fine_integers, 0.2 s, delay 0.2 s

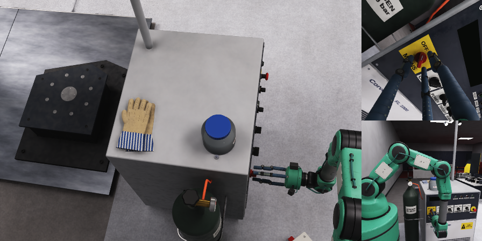R 576 -129 792, 70 71 0, -18 18 97, 46. Camera 179 316 2698, 39 -15 -91, -57 -81 -11
57610,-12877,79186,4715,17731,15846,4642

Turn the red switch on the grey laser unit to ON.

57861,-12669,79318,4699,17718,15869,4642
